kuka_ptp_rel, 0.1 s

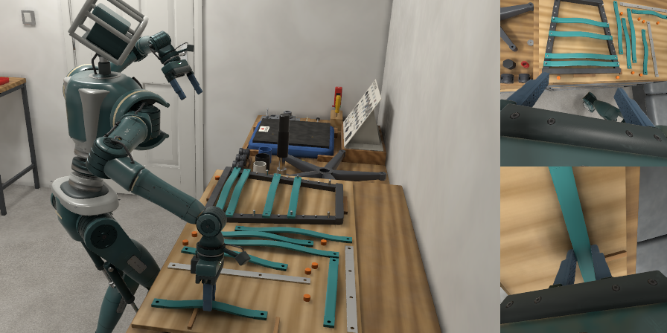R joints 87 136 -111 85 -95 66 -4, -31 -712 836, -11 -11 -99, -69 -70 16, 26. L joints 110 29 -71 125 -81 73 -136, 323 -36 1160, 26 -54 -80, -86 -51 7, 110. Torso joints 378. Base. Camera -603 -1615 1641, 56 74 -38, 80 -60 3

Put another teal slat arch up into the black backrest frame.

R: PTP_REL {A1 -0.58, A2 0.50, A3 1.47, A4 0.58, A5 0.19, A6 1.06, A7 -0.12}
R: GRIP(0.4)
L: PTP_REL {A1 -0.07, A2 0.09, A3 -0.03, A4 0.13, A5 -0.08, A6 -0.06, A7 0.03}
